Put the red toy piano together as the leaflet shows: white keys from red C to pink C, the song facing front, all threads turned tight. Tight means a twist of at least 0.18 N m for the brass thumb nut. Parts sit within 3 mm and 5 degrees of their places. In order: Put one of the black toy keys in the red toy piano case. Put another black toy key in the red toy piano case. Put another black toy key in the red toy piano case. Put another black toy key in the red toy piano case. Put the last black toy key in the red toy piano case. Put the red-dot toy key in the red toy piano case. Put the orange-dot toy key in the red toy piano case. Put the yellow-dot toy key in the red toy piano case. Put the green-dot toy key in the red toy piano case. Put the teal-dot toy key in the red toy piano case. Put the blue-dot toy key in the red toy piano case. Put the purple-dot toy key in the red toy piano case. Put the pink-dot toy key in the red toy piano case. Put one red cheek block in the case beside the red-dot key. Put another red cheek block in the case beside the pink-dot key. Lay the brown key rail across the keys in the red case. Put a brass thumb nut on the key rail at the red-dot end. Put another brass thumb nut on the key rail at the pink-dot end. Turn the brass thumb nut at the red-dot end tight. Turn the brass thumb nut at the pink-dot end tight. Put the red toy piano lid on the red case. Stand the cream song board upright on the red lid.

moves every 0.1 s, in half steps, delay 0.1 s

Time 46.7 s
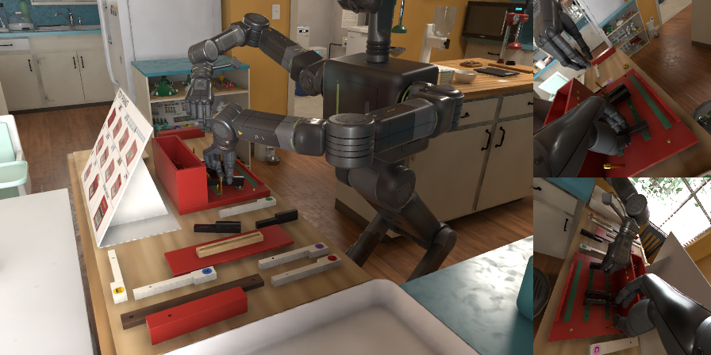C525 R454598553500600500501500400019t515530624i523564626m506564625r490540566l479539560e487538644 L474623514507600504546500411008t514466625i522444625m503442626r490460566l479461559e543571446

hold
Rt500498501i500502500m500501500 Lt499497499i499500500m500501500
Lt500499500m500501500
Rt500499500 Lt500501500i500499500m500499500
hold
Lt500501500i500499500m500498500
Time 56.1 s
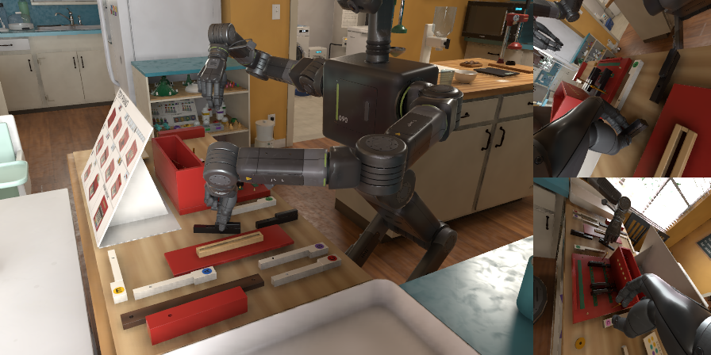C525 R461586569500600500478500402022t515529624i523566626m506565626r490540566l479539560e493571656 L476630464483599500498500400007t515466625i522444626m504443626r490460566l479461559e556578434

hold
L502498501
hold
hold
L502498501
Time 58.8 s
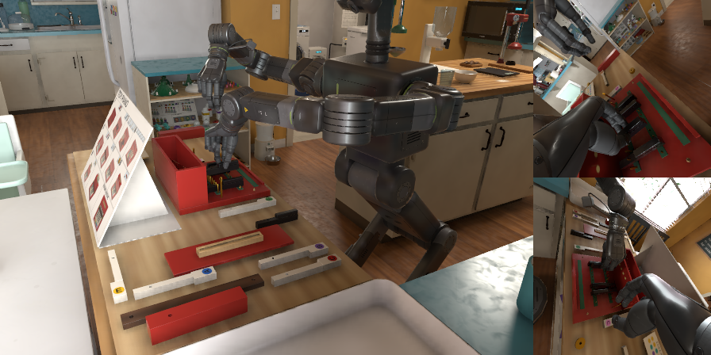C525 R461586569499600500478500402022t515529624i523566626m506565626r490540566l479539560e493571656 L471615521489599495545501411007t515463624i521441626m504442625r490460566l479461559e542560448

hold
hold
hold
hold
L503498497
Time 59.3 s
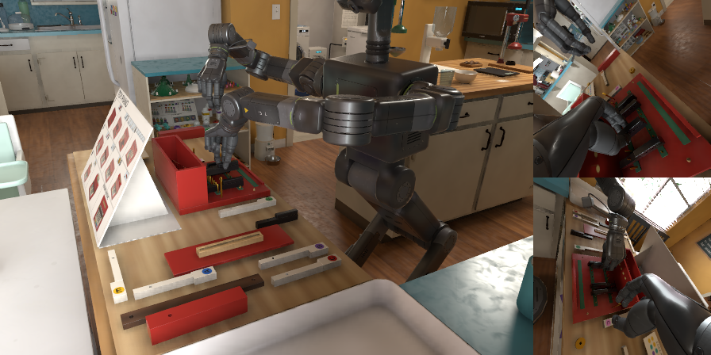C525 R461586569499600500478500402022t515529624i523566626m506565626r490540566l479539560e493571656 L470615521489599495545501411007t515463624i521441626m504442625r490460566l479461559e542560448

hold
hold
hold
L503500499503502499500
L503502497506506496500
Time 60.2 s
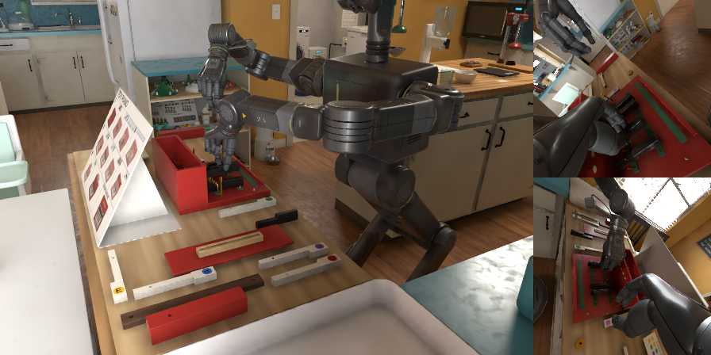C525 R461586569499600500478500402022t515529624i523566626m506565626r490540566l479539560e493571656 L471616520492600500542503409007t515463624i521441626m504442625r490460566l479461559e542564447

L502506501
L503504499
L503506499
L503510499
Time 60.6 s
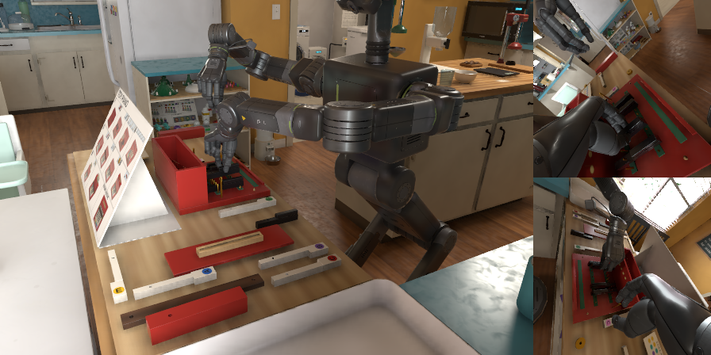C525 R461586569499600500478500402022t515529624i523566626m506565626r490540566l479539560e493571656 L471618520493600500542503409007t515463624i521441626m504442625r490460566l479461559e542564448

L503512499
L503514499t498498500i500504499m500502501
L503514499t498497500i500507498m500503501
L503514499t498495500i500509497m500504501
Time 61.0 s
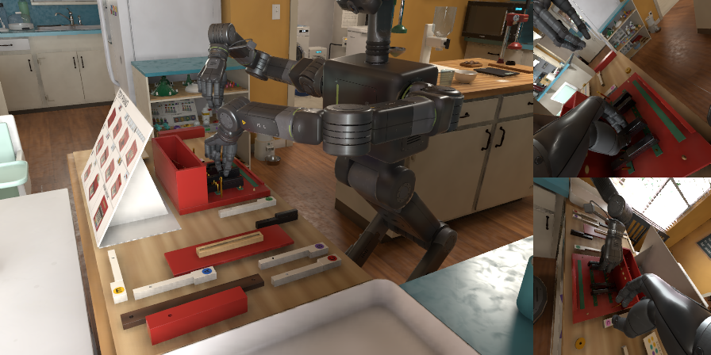C525 R461586569499600500478500402022t515529624i523566626m506565625r490540566l479539560e493571656 L471621520493600500542503409009t515465625i521442626m504441626r490460566l479461559e542565447

L503512499t500491498i500510496m500506499
L502510501t501486496m500506497
L502506501t502482494i499508496m500505496
hold
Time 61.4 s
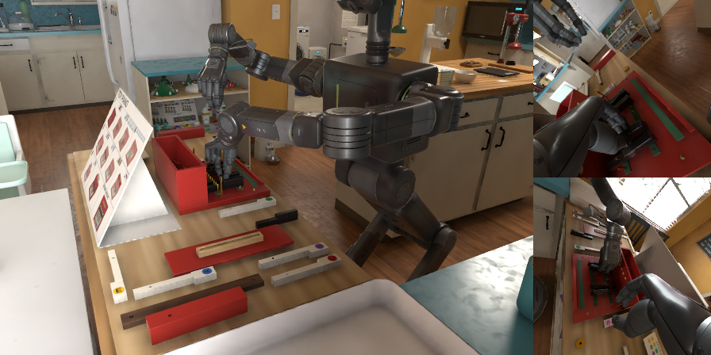C525 R461586569499600500478500402022t515529624i523566626m506565625r490540566l479539560e493571656 L471623520492600500542503409008t514467626i522445625m504444626r490460566l479461559e541567448

L502502501
Lt500494498i499500501m501500500
Lt501491497m501500499
Lt501488495i499502500m501501499
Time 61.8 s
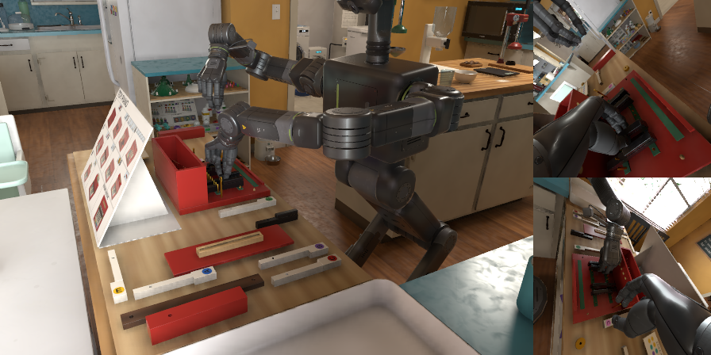C525 R461586569499600500478500402022t515529624i523566626m506565626r490540566l479539560e493571656 L471623520492600500542503409009t514466625i521443626m504442626r490460566l479461559e541567448

Lt502485494i500504499m501503498
Lt501493498i500502500m500502500
Lt500501501i500501500m499500500
Lt500502501i500500499m499499500
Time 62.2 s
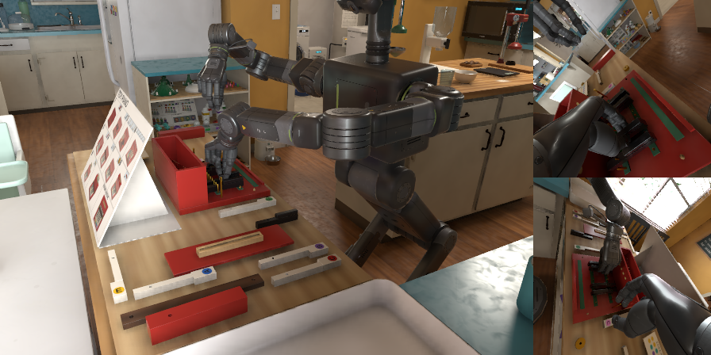C525 R461586569499600500478500402022t515529624i523566626m506565626r490540566l479539560e493571656 L471623520493600500542503409009t514465624i521441627m505441626r490460566l479461559e541567448

Lt500502500i500499499m500498500
Lt500502500i500497500m500497500
Lt500503500i499496500m500497500
Lt501505500i500494500m501496500
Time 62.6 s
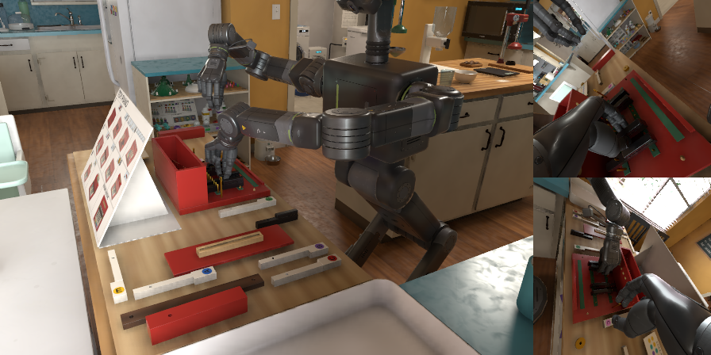C525 R461586569500600500478500402022t515529624i523566626m506565626r490540566l479539560e493571656 L471624521493600500542503409014t513468625i521440626m504439626r490460566l479461559e541568448

Li502496500m501498500
Lt502504500i503498500m502499500
Lt502504500
L503498497
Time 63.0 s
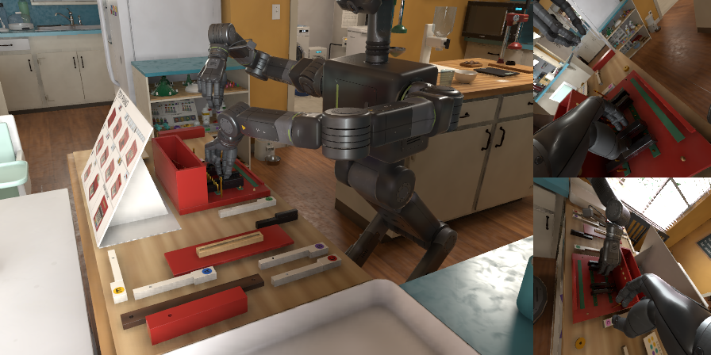C525 R461586569499600500478500402022t515529624i523566626m506565626r490540566l479539560e493571656 L471624521493600500542503409019t514469624i523435626m506436626r490460566l479461559e541567448

hold
L503494497i501501499
L503488497
L503476497t501505501
L503466499
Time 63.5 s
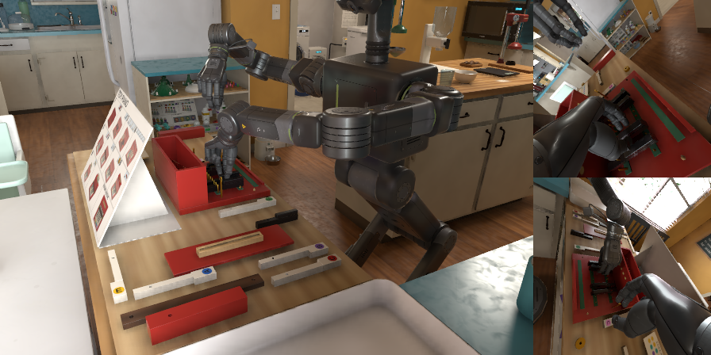C525 R461586569499600500478500402022t515529624i523566626m506565626r490540566l479539560e493571656 L471622520493600500542503409019t516470624i524437625m506436626r490460566l479461559e541567448

L510464491t500502500
L526476475t499498500
L547490450497500501500t499497500e543486454
L565500427497498503500e564482437
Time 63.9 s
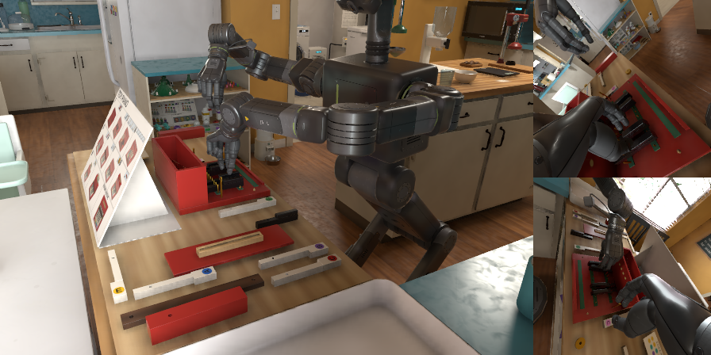C525 R461586569500600500478500402022t515529624i523566626m506565626r490540566l479539560e493571656 L474617517492600500542503409021t515472624i524437625m506436626r490460566l479461559e544564445

L578506415496498505500
L581508412496498505500
L584508410496498505500
L583506412494496504500e602500442
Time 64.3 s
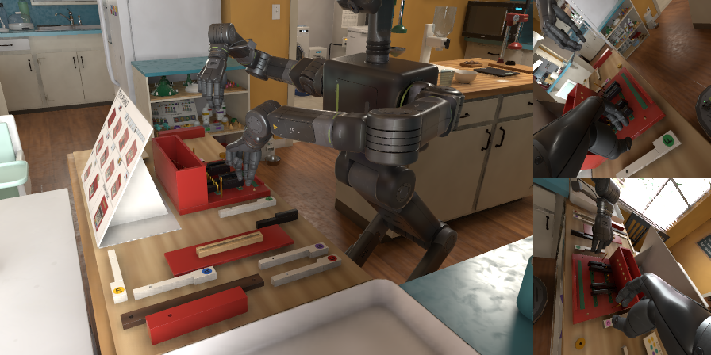C525 R461586569499600500478500402022t515529624i523566626m506565626r490540566l479539560e493571656 L489618500489599497543502410019t515471625i524437625m506436626r490460566l479461559e559563431

L584506415494496504500e605498452
L584506415494498504500e612500458
L574510426497498503500e601508469
L560516442497498501500e579512480
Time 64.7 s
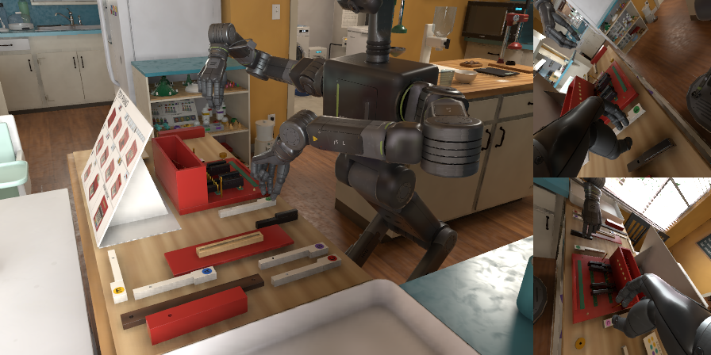C525 R461586569499600500478500402022t515529624i523566626m506565626r490540566l479539560e493571656 L505620483485599493545500411019t515470625i524437625m506436626r490460566l479461559e582563420

L537514466e548508489
L516510484
hold
hold
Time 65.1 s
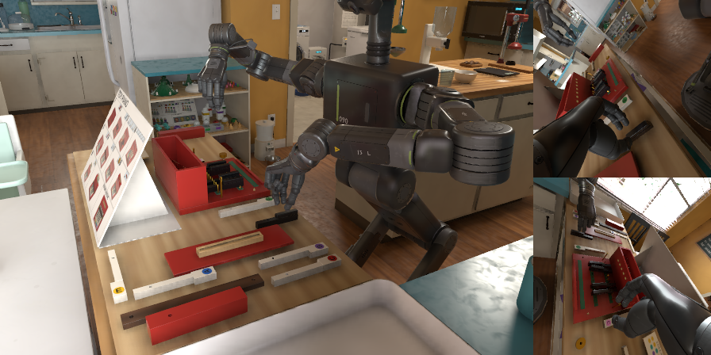C525 R461586569499600500478500402022t515529624i523566626m506565626r490540566l479539560e493571656 L512622477484598492546500411019t515470625i524437625m506436626r490460566l479461559e593565418

hold
hold
L499514497500502500500t500501500i500498501m500499500
L496528499
L496536499i500499500
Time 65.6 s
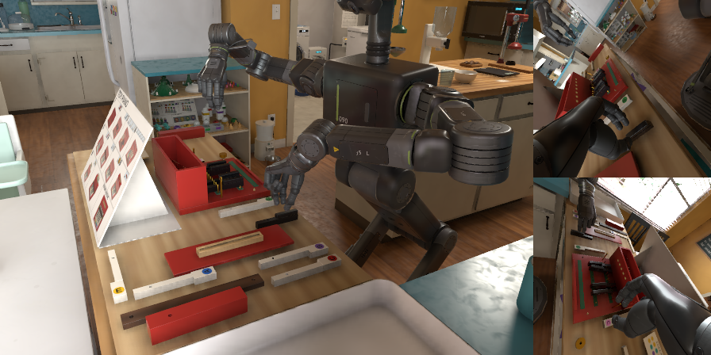C525 R461586569499600500478500402022t515529624i523566626m506565626r490540566l479539560e493571656 L512623477485598492546500411020t515471625i524436625m506436626r490460566l479461559e593565418

L498532499
L501518498
L503506499
hold
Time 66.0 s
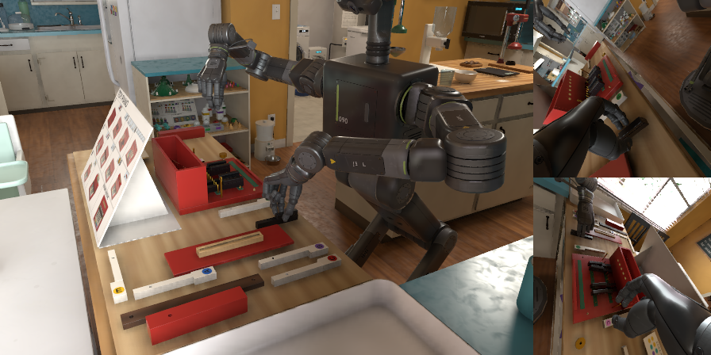C525 R461586569499600500478500402022t515529624i523566626m506565626r490540566l479539560e493571656 L511629477485599492545500411021t515471625i524435625m506435626r490460566l479461559e592568418

hold
Lt501493500i497507500m498507500
Lt501491500i497508500m498508500
Li498508500
Lm499503499
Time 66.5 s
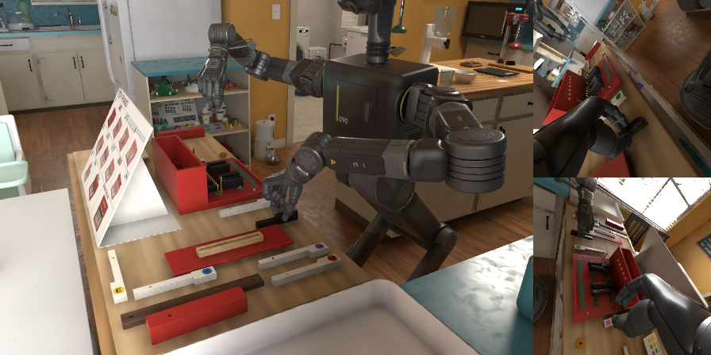C525 R461586569499600500478500402022t515529624i523566626m506565626r490540566l479539560e493571656 L511630477485599492545500411011t516466625i522440626m505440626r490460566l479461559e592569418

Lt500493499i499506499m499504498
Lt500490497i499508498m499505497
Lt500486496i499510497m500506497
Lt501484495i499512496m501506497
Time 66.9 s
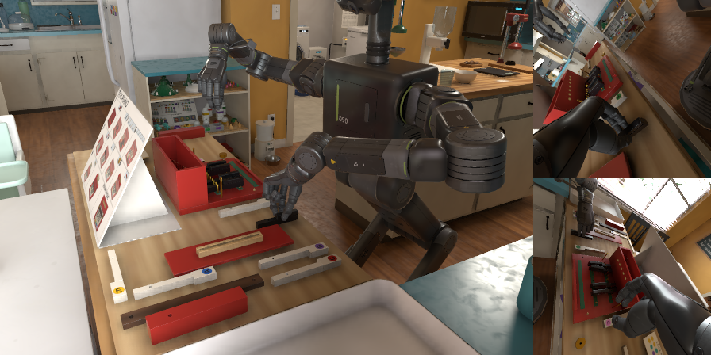C525 R461586569499600500478500402022t515529624i523566626m506565626r490540566l479539560e493571656 L511629477485599492545500411008t515465625i521443626m503442625r490460566l479461559e592569418

Lt501481493i499513495m502506497
Lt501479492m502507498
hold
hold
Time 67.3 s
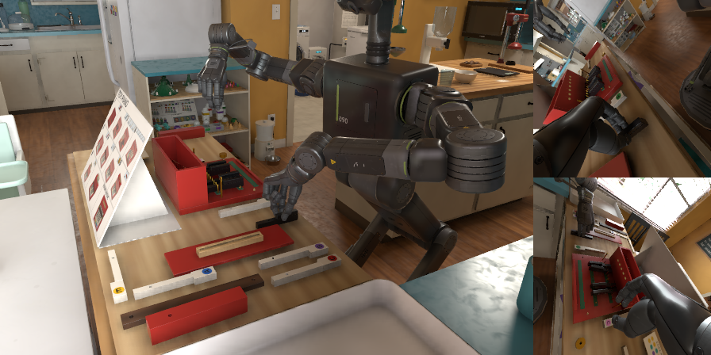C525 R461586569499600500478500402022t515529624i523566626m506565626r490540566l479539560e493571656 L511629477485599492545500411007t515465625i520443626m505443625r490460566l479461559e592569418

L501482511t498496499i501502499m499501499
L495464526t498494499i501503498m498501499
L482454553501500498500t499492498m497502498e454470512
L469456578t500488496i500506497m498504497e428466520
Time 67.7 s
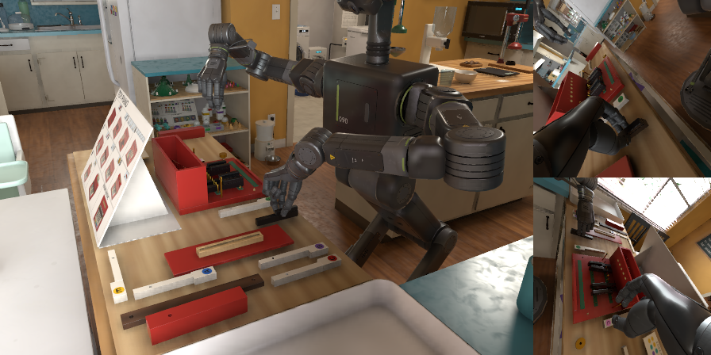C525 R461586569499600500478500402022t515529624i523566626m506565626r490540566l479539560e493571656 L511626479485598492545500411009t514466625i521443626m504441626r490460566l479461559e590567418

L457464593501500496500t501485495i499508497m500506497e407470530
L449472594t502483494i499510497m503507497e400474540
L440474589503498499500e402478547
L435474585e402478557
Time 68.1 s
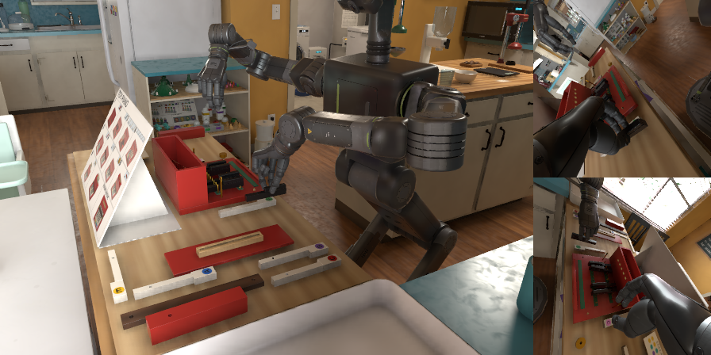C525 R461586569499600500478500402022t515529624i523566626m506565626r490540566l479539560e493571656 L502619496487599492545499411007t513464625i522443625m502442625r490460566l479461559e573561424

L430478580503500499500e406484563
L427478578
L422480575
L419482570500498500500
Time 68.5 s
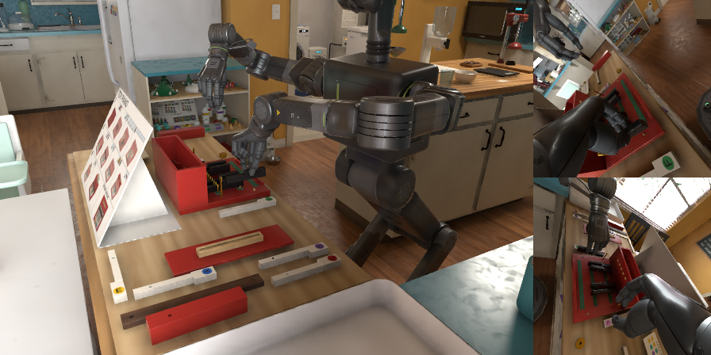C525 R461586569499600500478500402022t515529624i523566626m506565626r490540566l479539560e493571656 L488615513489599494546499411007t513464625i522443626m504441625r490460566l479461559e554557436

L417488564501498498500
L421496558e437510578
L440508541502500501500e453512562
L462514523
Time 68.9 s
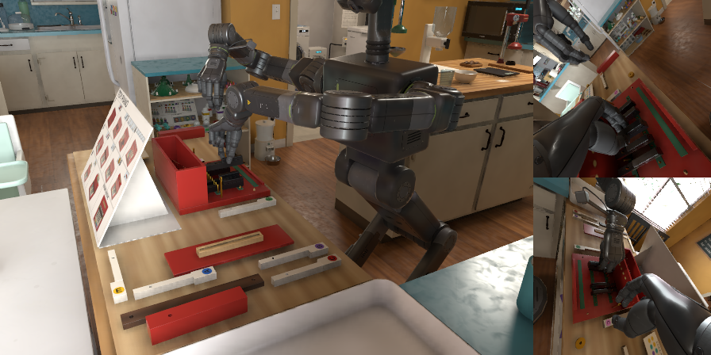C525 R461586569499600500478500402022t515529624i523566626m506565626r490540566l479539560e493571656 L471613527490599494546499411007t513464625i522443626m504441625r490460566l479461559e539559452

L485512507
L497504501
hold
hold
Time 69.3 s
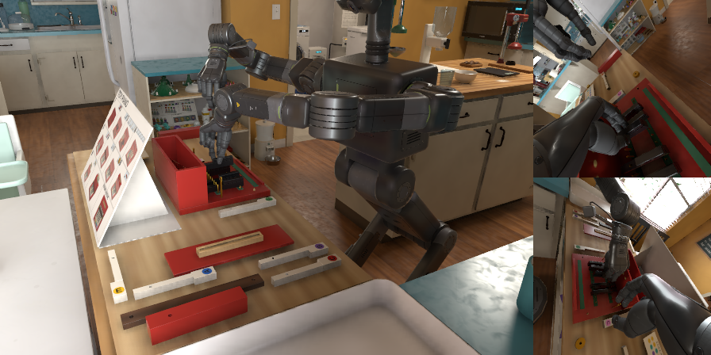C525 R461586569499600500478500402022t515529624i523566626m506565626r490540566l479539560e493571656 L466615530490599494546499411007t513464625i522443626m504441625r490460566l479461559e536561457

hold
L500500500503496499500
L500502500505492498500
L503504499507490498500
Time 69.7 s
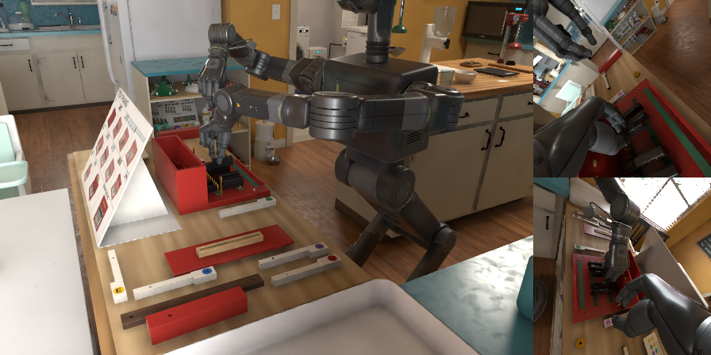C525 R461586569499600500478500402022t515529624i523566626m506565626r490540566l479539560e493571656 L465615530490599495548500412007t513464625i522443626m504441625r490460566l479461559e536561457

L503504499504492499500
L503504499
L502504501
L503506499
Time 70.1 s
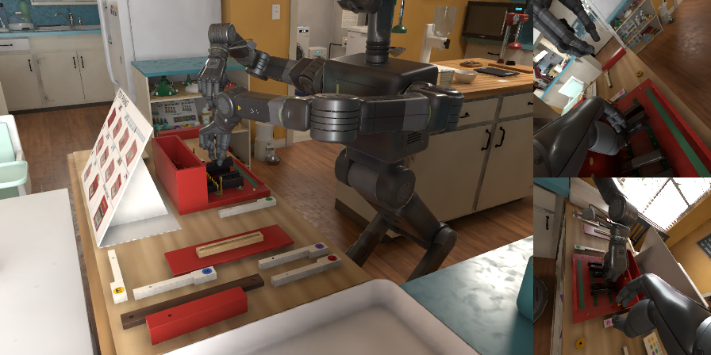C525 R461586569499600500478500402022t515529624i523566626m506565626r490540566l479539560e493571656 L465617530491600497552502414007t513464625i522443626m504441625r490460566l479461559e536562456

L503506499
L503506499
L503508499
L503512499
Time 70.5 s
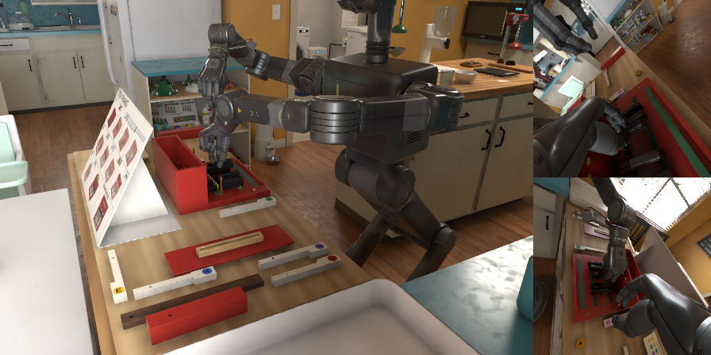C525 R461586569499600500478500402022t515529624i523566626m506565626r490540566l479539560e493571656 L466618530491600497552502414007t513464625i522443626m504441625r490460566l479461559e536563456

L503514499
L502514501
L502512501
L503510499
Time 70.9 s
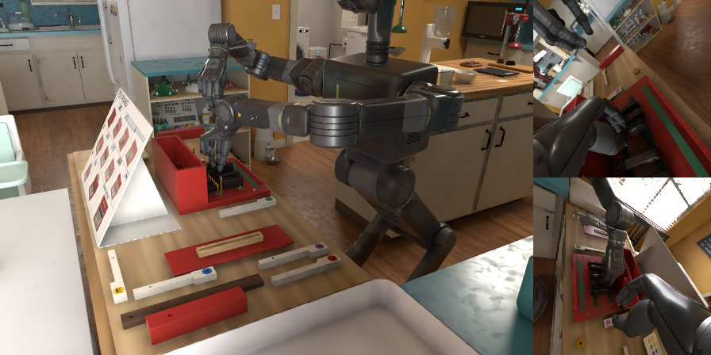C525 R461586569499600500478500402022t515529624i523566626m506565626r490540566l479539560e493571656 L466621531491600497552502414007t513464625i522443626m504441625r490460566l479461559e536564456

L503508499
L503506499
hold
Lt500497499i499502499m500502500
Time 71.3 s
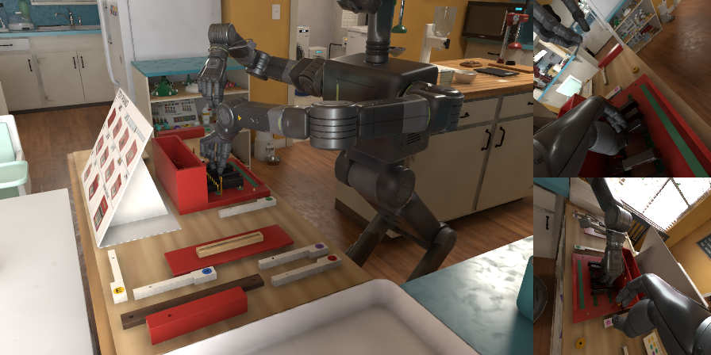C525 R461586569499600500478500402022t515529624i523566626m506565626r490540566l479539560e493571656 L466623531491600497552502414007t513464625i522443626m504441625r490460566l479461559e536566456

Lt500495498i498504499m499504500
Lt501492498i498505499m499505500
L501500498t502488497i498507499m500506500
Lt503484496i499508498m501506498
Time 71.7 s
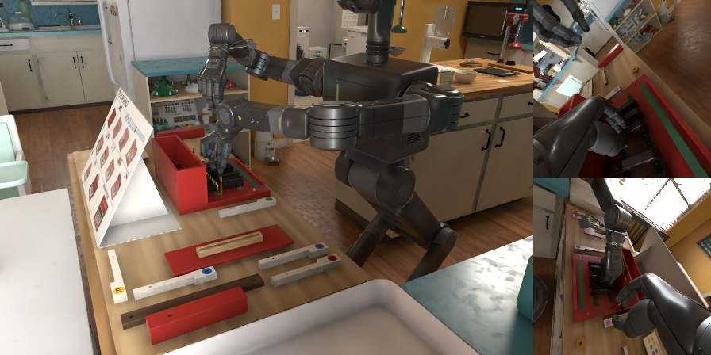C525 R461586569499600500478500402022t515529624i523566626m506565626r490540566l479539560e493571656 L466623531491600497552502414008t513466625i520443626m503442626r490460566l479461559e536566456

Lt501492498i500504499m500503499
Lt500500499i501500499m500500499
Lt500501500i501499500m500499500
Lt500501500i500498500m500498500
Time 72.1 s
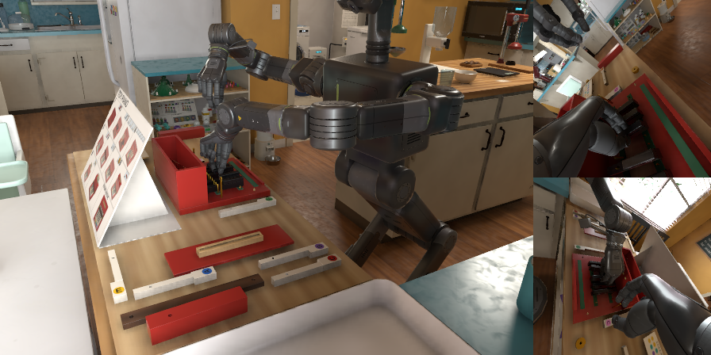C525 R461586569499600500478500402022t515529624i523566626m506565626r490540566l479539560e493571656 L466623531491600497551502414010t513467625i520443626m503442626r490460566l479461559e536566456

Lt500502500i500497500m499497500
Lt500502500i499496500m499496500
Lt501504499i501494500m500492500
Lt501502500i502496500m501492500
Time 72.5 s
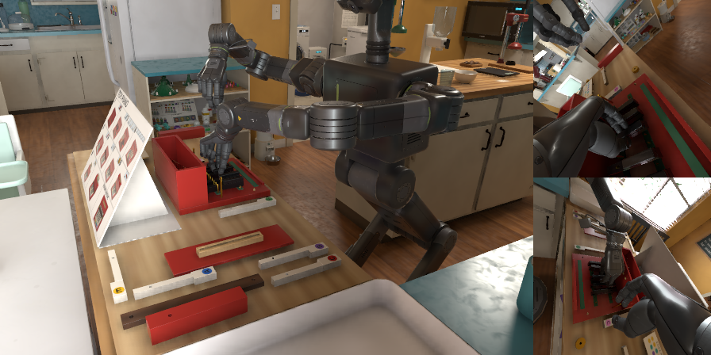C525 R461586569499600500478500402022t515529624i523566626m506565626r490540566l479539560e493571656 L466623530491600497552502414015t513470625i520439626m503441625r490460566l479461559e536566456

Lt501501499i503497499m503492500
Lt501499500m503493501
L503500503501500498500i502497500m503493502
Li502498501m503494502
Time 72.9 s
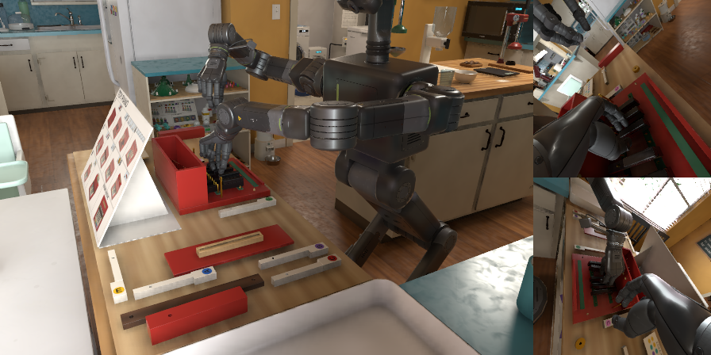C525 R461586569499600500478500402022t515529624i523566626m506565626r490540566l479539560e493571656 L465623530491600497552502415019t514471625i523437625m506437624r490460566l479461559e536566456

L503494503i502498501
L503482503m502494502
L508470501i501498500
L517466493i499500500e510472489
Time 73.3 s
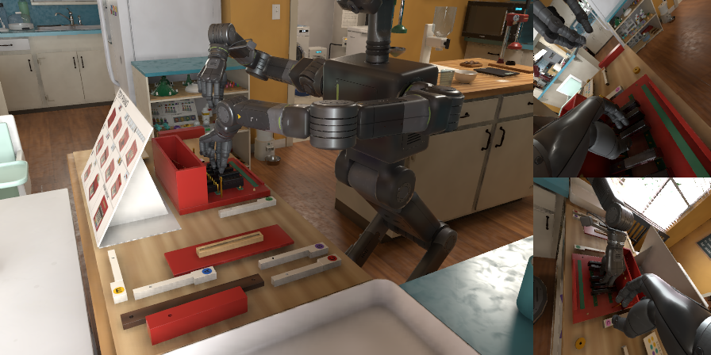C525 R461586569500600500478500402022t515529624i523566626m506565626r490540566l479539560e493571656 L466621530492600497552502415022t514470625i525436626m508432626r490460566l479461559e536565456

L532472481m498503500
L548484472i499501500m498505500
L553496468
L550506471
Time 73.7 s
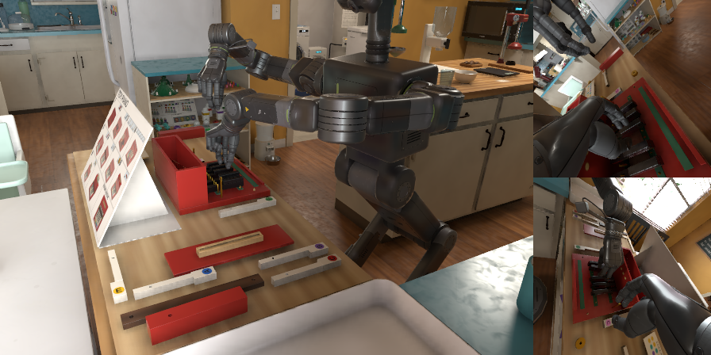C525 R461586569499600500478500402022t515529624i523566626m506565626r490540566l479539560e493570656 L472617527492600497552502415020t514470625i524436626m507434626r490460566l479461559e539561451

L534516482
L515522493
L504518499
L499508504
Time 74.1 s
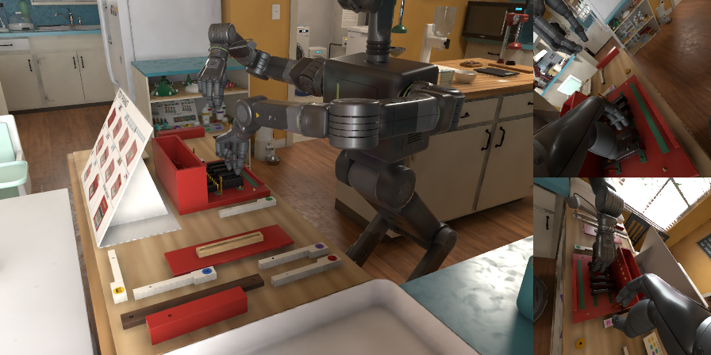C525 R461586569499600500478500402022t515529624i523566626m506565626r490540566l479539560e493571656 L478620523492600497552502415020t514470625i524436626m507436626r490460566l479461559e544561445

L498500506
L497498508
L500498506
L498498506
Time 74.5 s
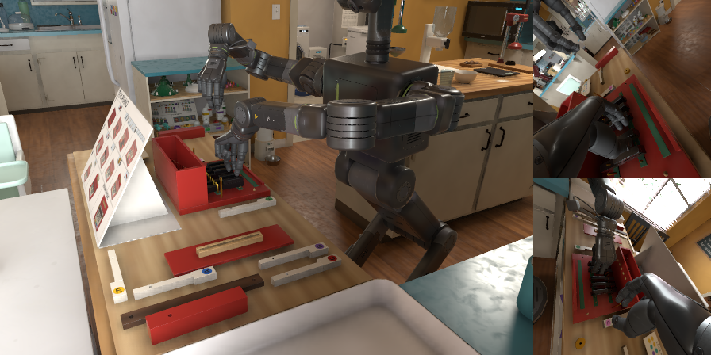C525 R461586569499600500478500402022t515529624i523566626m506565626r490540566l479539560e493571656 L477621525492600497552502414020t514470625i524436626m507436626r490460566l479461559e543562446

L498498506
L497498508
L500494506e496488507
L501486503e496486507
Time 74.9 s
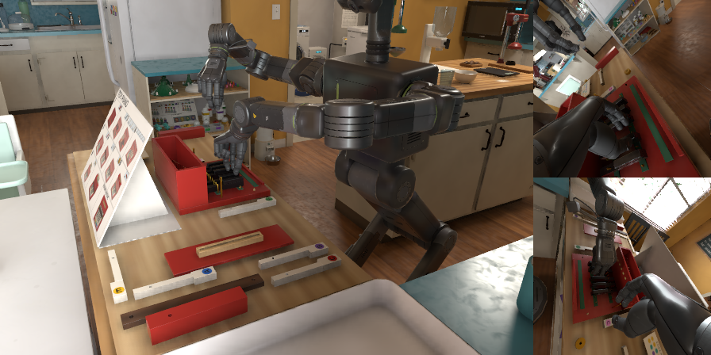C525 R461586569499600500478500402022t515529624i523566626m506565626r490540566l479539560e493570656 L476621526492600497552502415020t514470625i524436626m507436626r490460566l479461559e542562447

L502472501
L503458499
L503458499
L503476499
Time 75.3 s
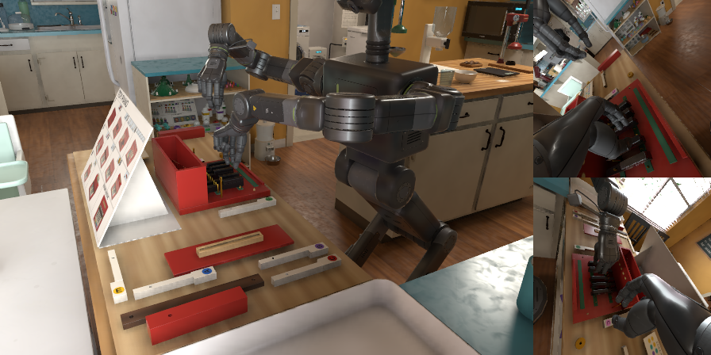C525 R461586569499600500478500402022t515529624i523566626m506565626r490540566l479539560e493571656 L476615526492600497552502415020t514470625i524436626m507436626r490460566l479461559e542559448

hold
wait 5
R501498498
R501500498499500497500
R501500496499498497500
